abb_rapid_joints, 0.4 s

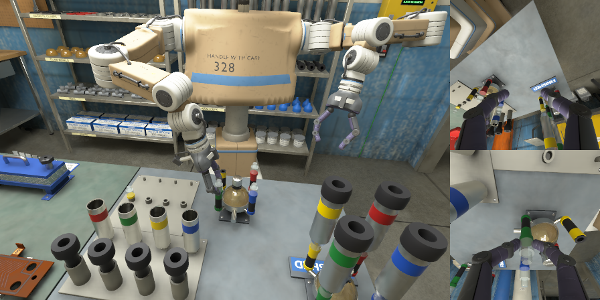R joints 83 22 -94 88 -63 -1 -15, 416 -87 884, 4 35 -94, -99 17 2, 16, tips 0 -14 144, 0 18 145. L joints 109 56 -99 137 -72 -2 42, 342 250 1001, 27 -22 -94, 65 76 0, 54, tips 0 36 146, 0 -35 147. Torso joints 527. Base. Camera 950 -104 1357, -84 5 -54, 4 100 3
T_ROB_R: MoveAbsJ [83.0,22.3,-94.3,88.3,-62.8,-0.5,-15.5], vmax, fine, tool0;
T_ROB_R: g_MoveTo 16.0;
T_ROB_R: Set_thumb [0.0,-14.1,143.8];
T_ROB_R: Set_index [0.0,18.5,145.2];
T_ROB_L: MoveAbsJ [108.8,56.5,-98.7,137.5,-71.7,-2.3,41.5], vmax, fine, tool0;
T_ROB_L: g_MoveTo 54.1;
T_ROB_L: Set_thumb [0.0,35.6,145.6];
T_ROB_L: Set_index [0.0,-35.2,146.5];
Set_torso [527.0];
Set_base [0.0,0.0,0.0];

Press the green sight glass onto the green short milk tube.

T_ROB_R: MoveAbsJ [83.5,22.4,-94.0,89.6,-63.9,-0.9,-14.2], vmax, fine, tool0;
T_ROB_R: g_MoveTo 1.1;
T_ROB_R: Set_thumb [0.0,20.6,121.7];
T_ROB_R: Set_index [0.0,-34.7,105.0];
T_ROB_L: MoveAbsJ [109.1,56.6,-98.6,138.0,-71.9,-2.2,42.0], vmax, fine, tool0;
T_ROB_L: g_MoveTo 54.3;
T_ROB_L: Set_thumb [0.0,36.3,145.4];
T_ROB_L: Set_index [0.0,-35.5,146.6];
Set_base [0.2,-0.1,0.0];
